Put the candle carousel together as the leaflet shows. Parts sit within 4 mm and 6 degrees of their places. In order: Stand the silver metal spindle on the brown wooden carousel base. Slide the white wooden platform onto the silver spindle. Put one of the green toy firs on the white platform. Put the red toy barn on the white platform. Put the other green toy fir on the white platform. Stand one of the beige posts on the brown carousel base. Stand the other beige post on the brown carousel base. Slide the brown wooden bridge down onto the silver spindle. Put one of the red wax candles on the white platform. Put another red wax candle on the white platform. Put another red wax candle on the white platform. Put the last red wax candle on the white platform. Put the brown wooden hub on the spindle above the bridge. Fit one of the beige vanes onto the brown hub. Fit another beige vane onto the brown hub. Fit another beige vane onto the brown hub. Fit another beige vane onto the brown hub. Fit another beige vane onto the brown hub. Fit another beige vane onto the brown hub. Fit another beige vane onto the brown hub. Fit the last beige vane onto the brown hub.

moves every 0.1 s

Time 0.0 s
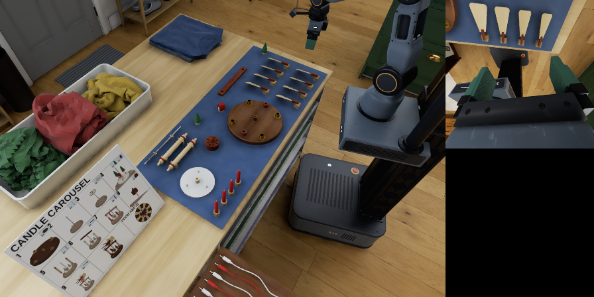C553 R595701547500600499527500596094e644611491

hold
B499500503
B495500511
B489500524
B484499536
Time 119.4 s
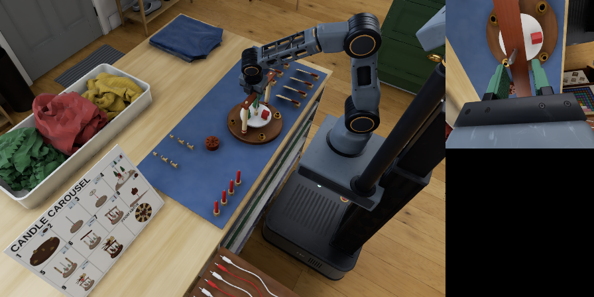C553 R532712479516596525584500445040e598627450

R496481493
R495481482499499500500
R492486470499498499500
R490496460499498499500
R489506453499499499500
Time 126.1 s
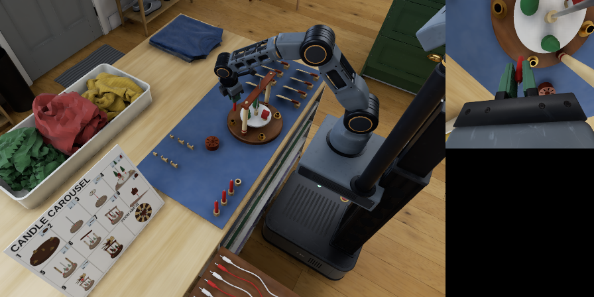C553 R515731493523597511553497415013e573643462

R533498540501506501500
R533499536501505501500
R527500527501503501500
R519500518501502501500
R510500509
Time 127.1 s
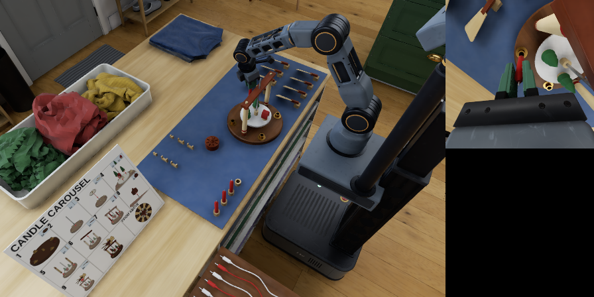C553 R531731511522597511546500411013e583639468

R500509501
R500516501
R500515500
R500511500
R500508500
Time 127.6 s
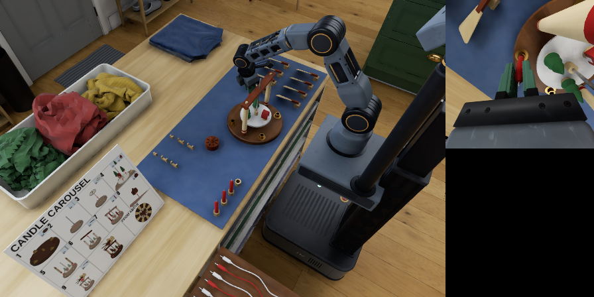C553 R531737511522597511546500411013e580641470

R500507500
hold
R500502500
hold
hold
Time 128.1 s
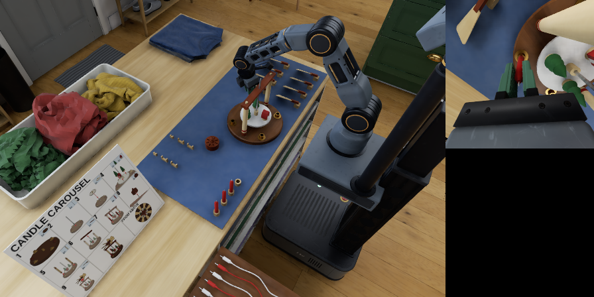C553 R531739511522597511546500411013e580642470

R500503500
R500506500
R500507500
R500505500
R500503500
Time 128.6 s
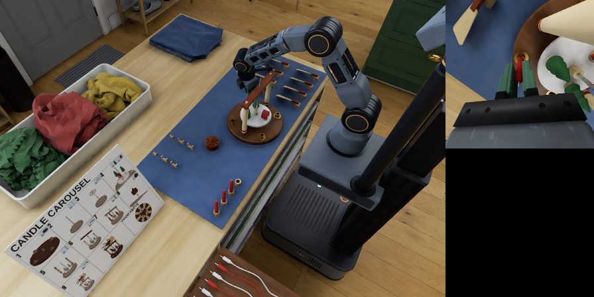C553 R531741511522597511546500411013e579642471

hold
hold
R500500500500500499513
hold
hold
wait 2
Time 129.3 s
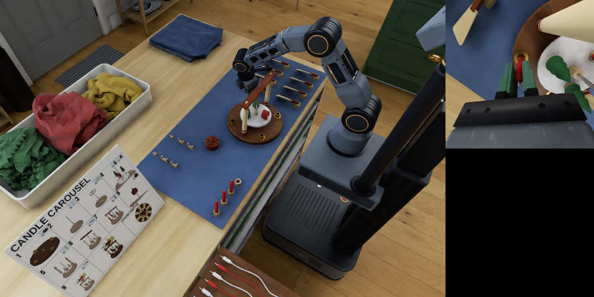C553 R531742511523597511546499411013e578643471

hold
hold
hold
hold
hold
R500490500
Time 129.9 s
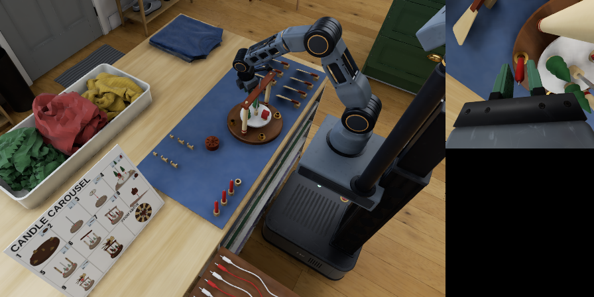C553 R531741511523597511546499411026e578643471

R500480500
R500474500
R497474497
R486479487499501498500
R476487477498501496500
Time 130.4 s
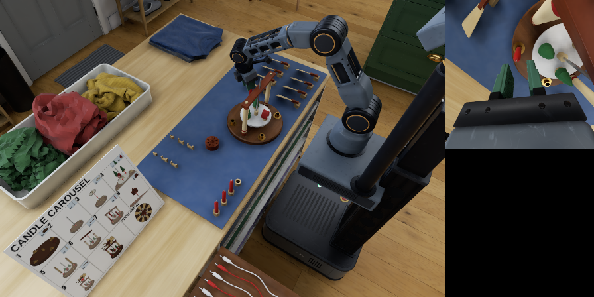C553 R527729507525596510545498411026e581639468

R469497470497501495500
R466503465496501495500
R468504461497499494500
R473504458498497494500
R478503454499495494500
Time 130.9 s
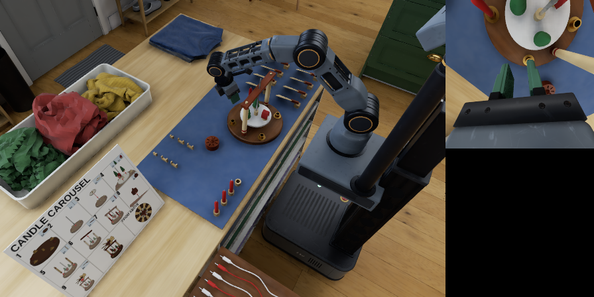C553 R511730486535593506546488412026e568648462

R483502452500492493500
R488500452501491493500
R491499451502490494500
R493499451502489496500
R496500450502489497500
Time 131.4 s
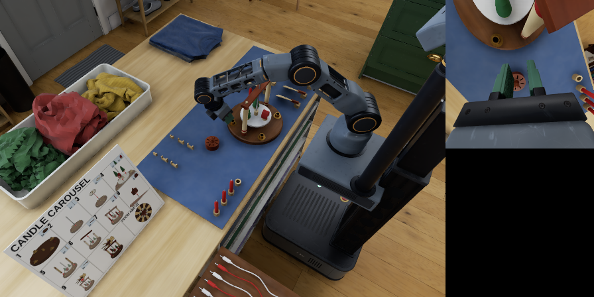C553 R505730459543589517561485422026e562653449

R498500450502490499500
R498500450501491501500
R499500450499492502500
R500501449499492504500
R501502450499493505500
